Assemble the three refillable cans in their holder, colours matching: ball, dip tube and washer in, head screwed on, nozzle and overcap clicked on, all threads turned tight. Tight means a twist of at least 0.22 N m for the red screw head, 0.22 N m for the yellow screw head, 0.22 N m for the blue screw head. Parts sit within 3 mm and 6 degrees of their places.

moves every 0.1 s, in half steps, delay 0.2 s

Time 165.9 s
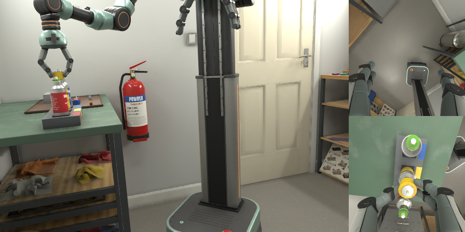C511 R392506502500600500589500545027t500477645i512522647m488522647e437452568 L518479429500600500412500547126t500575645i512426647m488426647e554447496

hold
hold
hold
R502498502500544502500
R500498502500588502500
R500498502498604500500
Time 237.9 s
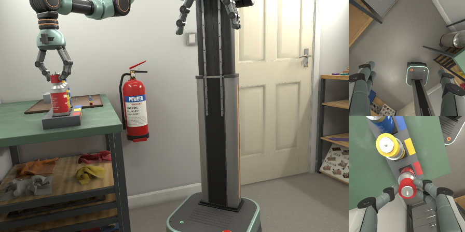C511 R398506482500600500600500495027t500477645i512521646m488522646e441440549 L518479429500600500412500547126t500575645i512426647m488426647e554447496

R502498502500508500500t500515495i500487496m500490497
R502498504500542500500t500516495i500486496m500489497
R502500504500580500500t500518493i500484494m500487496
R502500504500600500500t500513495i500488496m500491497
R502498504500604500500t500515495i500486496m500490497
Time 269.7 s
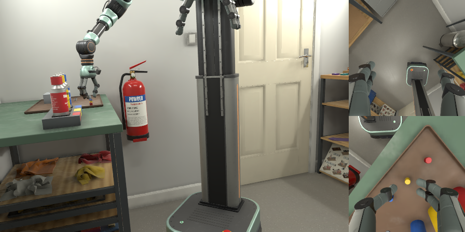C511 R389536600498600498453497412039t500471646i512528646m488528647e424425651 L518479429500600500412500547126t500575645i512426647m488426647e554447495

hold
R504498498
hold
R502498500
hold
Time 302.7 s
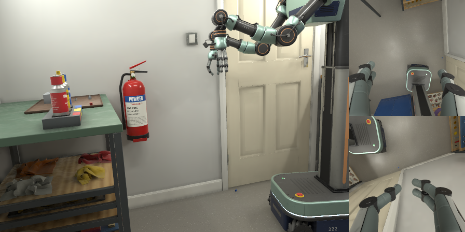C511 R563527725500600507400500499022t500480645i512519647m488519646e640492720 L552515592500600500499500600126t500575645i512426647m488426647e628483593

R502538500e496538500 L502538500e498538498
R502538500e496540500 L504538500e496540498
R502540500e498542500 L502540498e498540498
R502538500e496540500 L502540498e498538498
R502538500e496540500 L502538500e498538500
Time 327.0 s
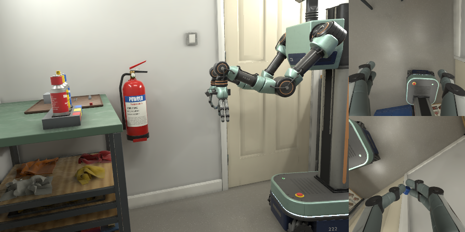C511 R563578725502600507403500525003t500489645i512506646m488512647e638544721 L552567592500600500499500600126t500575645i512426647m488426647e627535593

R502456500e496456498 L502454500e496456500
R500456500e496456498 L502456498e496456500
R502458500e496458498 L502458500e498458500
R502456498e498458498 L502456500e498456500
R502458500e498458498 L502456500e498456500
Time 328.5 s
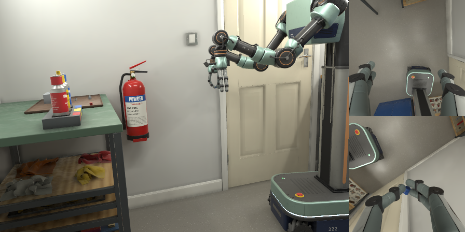C511 R563544725502600507403500525003t500489645i512506646m488512647e637510721 L552533592500600500499500600126t500575645i512426647m488426647e627501593

R502456500e498458500 L502456498e496456498
R502460500e498458500 L502460498e498458500
R502460500e498458498 L502460500e498458500
R502458500e498456498 L502458500e498456500
R502456500e498456498 L502456500e498456500
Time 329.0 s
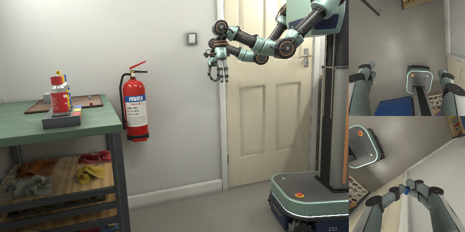C511 R563534725502600507403500525003t500489645i512506646m488512647e637500721 L552522592500600500499500600126t500575645i512426647m488426647e627490592

R502456500e498456498 L502458500e498456500
R502456498e496456498 L502456500e496456500
R502458498e498456498 L504456500e498456500
R504458500e498456500 L504456500e498456500
R504456500e498456500 L502456500e498454500
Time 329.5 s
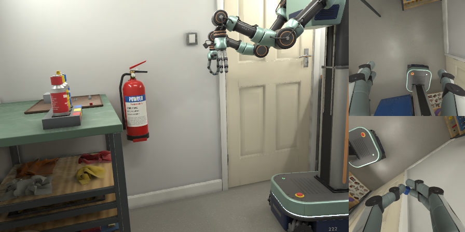C511 R563522725502600507403500525003t500489645i512506646m488512647e638488721 L552511592500600500499500600126t500575645i512426647m488426647e627479592

R502454500e496456500 L502456500e496454500
R502454500e496456500 L502456500e496454500
R502456500e496456500 L502456500e496456500
R502456500e496456500 L502456500e496456500
R502456500e496456500 L502456500e498456500
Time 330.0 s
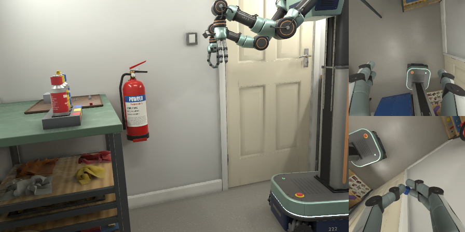C511 R563511725502600507403500525003t500489645i512506646m488512647e638477721 L552500592500600500499500600126t500575645i512426647m488426647e627468592

R502456500e496456500 L504456500e498456500
R502458500e498458500 L504458500e498458500
R502458500e498458500 L502458500e498456500
R502460500e498458500 L502462500e498458500
R504464500e498458498 L502464500e498458500
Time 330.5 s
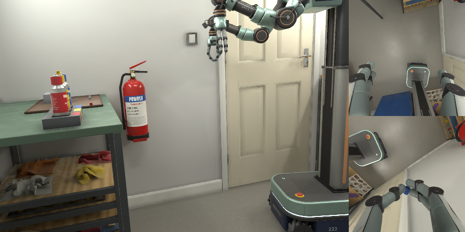C511 R563499725502600507403500525003t500489645i512506646m488512647e638466721 L552488592500600500499500600126t500575645i512426647m488426647e627456592

R504470500e500460498 L504470500e500460500
R502476500e498468498 L504476500e500468500
R502482500e496480498 L502482500e498480500
R502488500e496490498 L502488500e496488500
hold
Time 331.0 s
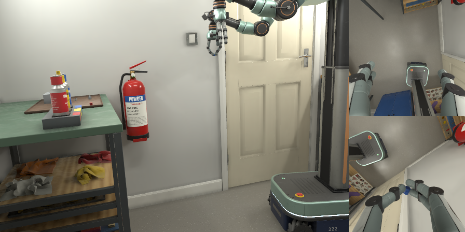C511 R563492725502600507403500525003t500489645i512506646m488512647e638457721 L552481592500600500499500600126t500575645i512426647m488426647e628448592

hold
hold
hold
B502500502
B506499505
B511497509
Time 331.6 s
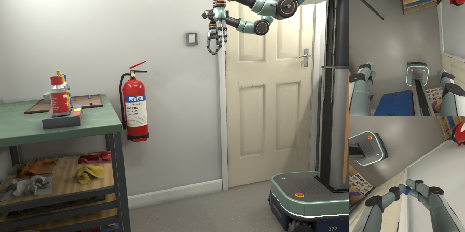C511 R563491725502600507403500525003t500489645i512506646m488512647e638457720 L552480592500600500499500600126t500575645i512426647m488426647e627448592

B515496514
B520495518
B525494522
B529493526
B532493530
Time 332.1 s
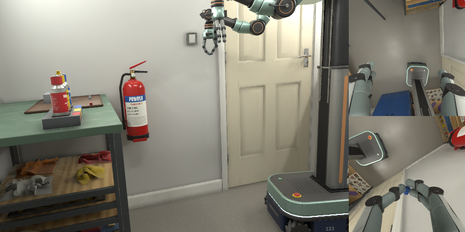C511 R552491720501600507402500520003t500489645i512506646m488512647e624457719 L547480586500600500494500600126t500575645i512426647m488426647e621448590

B537492534
B541491538
B544491541
B548490544
L500498498 B550490546
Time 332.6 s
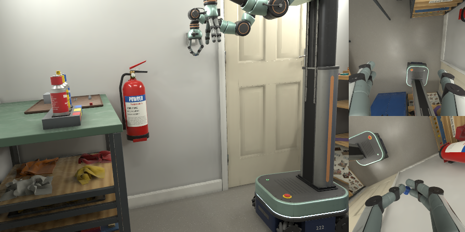C511 R525491705500600507400500508003t500489645i512506646m488512647e596457712 L537480571500600500481500598126t500575645i512426647m488426647e610448584

B552489548
B556489551
B558488553
B560488555
R502498498 B561488556
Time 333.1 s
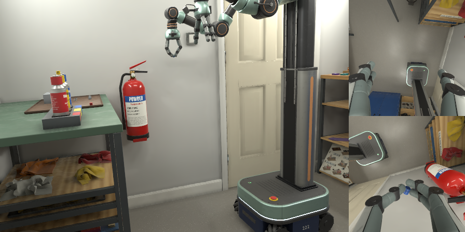C511 R489491676499600507401500490003t500489645i512506646m488512647e557457695 L526480547500600500464500593126t500575645i512426647m488426647e594448572

B563488558
B564488558
B564487558
B565487559
B563488558
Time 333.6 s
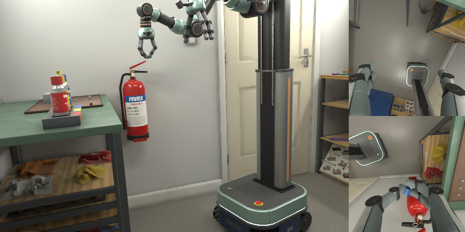C511 R454491634498600506405500468003t500489645i512506646m488512647e516457667 L518480516500600500445500583126t500575645i512426647m488426647e579448556

B563488558
B561488556
B560488555
B560488555
B557489552
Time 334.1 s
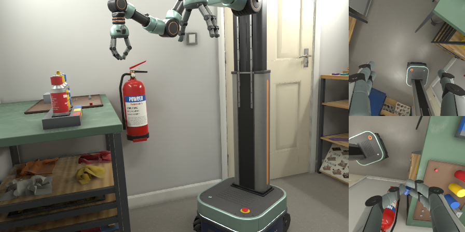C511 R429491585497600506414500449003t500489645i512506646m488512647e483457632 L517480484500600500428500569126t500575645i512426647m488426647e569448536

B555489551
B552489548
B549489545
B546490542
B542491539
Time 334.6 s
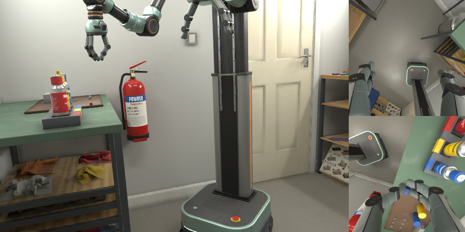C511 R417491539495600505426500433003t500489645i512506646m488512647e461457596 L522480456500600500416500554126t500575645i512426647m488426647e563448518

B538492535
B535493532
B530493528
B525494524
B522495520
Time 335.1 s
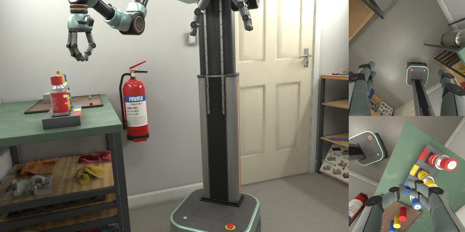C511 R413491505495600505436500423003t500489645i512506646m488512647e450457569 L529480437500600500409500542126t500575645i512426647m488426647e561448505

B518496516
B513497512
B508498508
hold
hold
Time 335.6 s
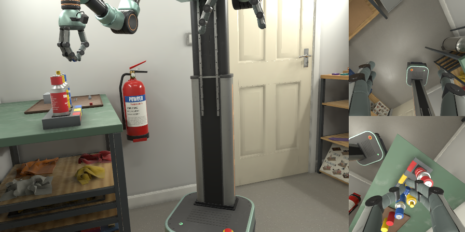C511 R414491489495600504441500419003t500489645i512506646m488512647e446457557 L533480429500600500407500536126t500575645i512426647m488426647e561448499

hold
R499504512500492502500
R494516519502482504500
R488526529504472506500
R487528535504466506500
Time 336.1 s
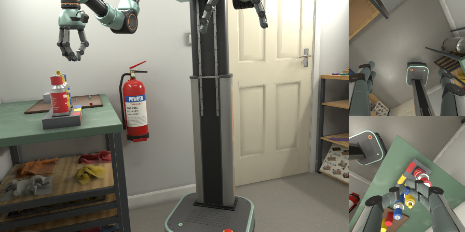C511 R413492490493600504444500417003t500489645i512506646m488512647e446458558 L534480429500600500407500536126t500575645i512426647m488426647e561448499

R487528541507464507500
R487526543509464507500
R489528543510462505500
R489526541510464505500
R489526541512464505500
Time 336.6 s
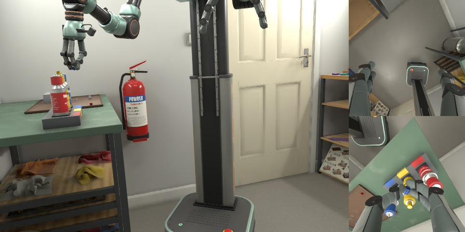C511 R410500500486599507474503404003t500489645i512506646m488512647e447462568 L534480429500600500407500536126t500575645i512426647m488426647e561448499

R489524541514466503500
R489522543514466503500
R489520543516466503500
R489520543518468503500
R490520545520468500500
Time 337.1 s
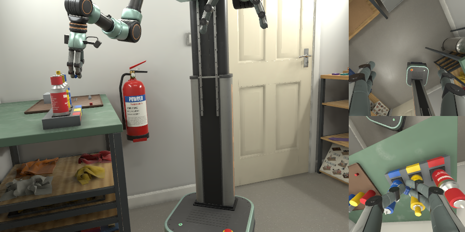C511 R406507511479597514506515401003t500489645i512506646m488512647e448465576 L534480429500600500407500536126t500575645i512426647m488426647e561448499

R489518543520468500500
R489518543522468500500
R489518543522468500500
R489516543522470498500
R488514545524470498500
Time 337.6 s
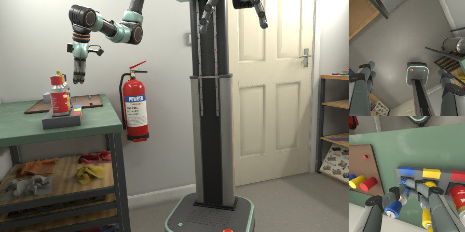C511 R403513522473593525535533413003t500489645i512506646m488512647e448466582 L534480429500600500407500536126t500575645i512426647m488426647e561448499

R487512543524472498500
R487512543524472496500
R487512541524472496500
R486512543526474496500
R486510543526474496500
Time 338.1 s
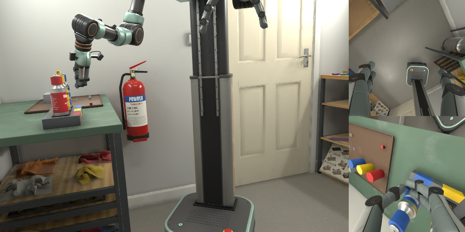C511 R399517534467587536558549435003t500489645i512506646m488512647e449467587 L534480429500600500407500536126t500575645i512426647m488426647e561448499

R484510543528474494500
R486510543528474494500
R486508543527474492500
R485508541525474492500
R485508541527476490500
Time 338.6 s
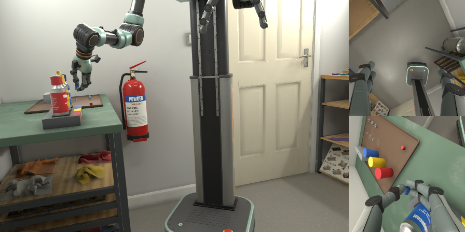C511 R394520547461578549575558469003t500489645i512506646m488512647e448467591 L534480429500600500407500536126t500575645i512426647m488426647e561448499

R485508541527476490500
R485506541527476490500
R487506543527478488500
R487506543527478488500
R486508543527478488500
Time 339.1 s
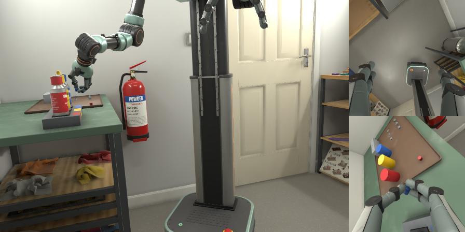C511 R390522557456569558584554499003t500489645i512506646m488512647e448467595 L534480429500600500407500536126t500575645i512426647m488426647e561448499

R485506541527478488500
R485506541527478486500
R485506541529478486500
R487508541529480486500
R487508541529482484500
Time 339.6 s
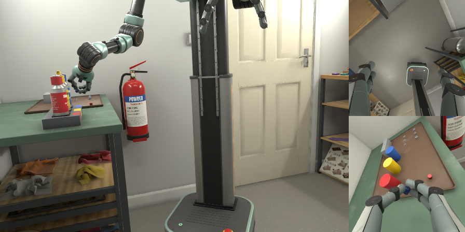C511 R386524568452559565587539529003t500489645i512506646m488512647e447467600 L534480429500600500407500536126t500575645i512426647m488426647e561448499

R487508539527482484500
R487508539527482484500
R487508539529482482500
R487508539529482482500
R489510535529482482500
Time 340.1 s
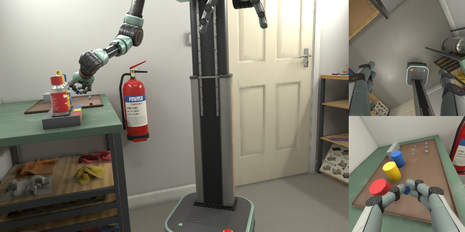C511 R381527580448548571584511554003t500489645i512506646m488512647e446466603 L534480429500600500407500536126t500575645i512426647m488426647e561448499

R491512533529484482500
R490514531529486482500
R492516527529486482500
R494518523529486482500
R497522516527486482500
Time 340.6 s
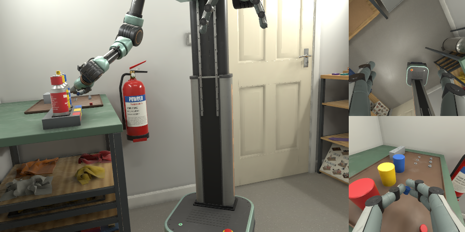C511 R378530588445538574575484564003t500489645i512506646m488512647e446466602 L534480429500600500407500536126t500575645i512426647m488426647e561448499

R499522510523488484500
R500524506513494491500
R502522502
R502512502
R502504502
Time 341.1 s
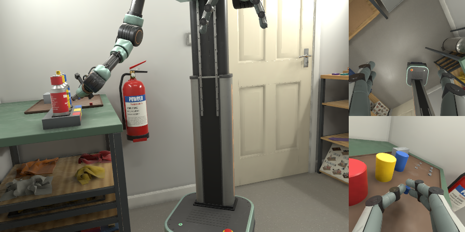C511 R377537591443531576566462565002t500489645i512506646m488511646e447467595 L534480429500600500407500536126t500575645i512426647m488426647e561448499

hold
hold
R502504500
R502510498498500498500
R502514498
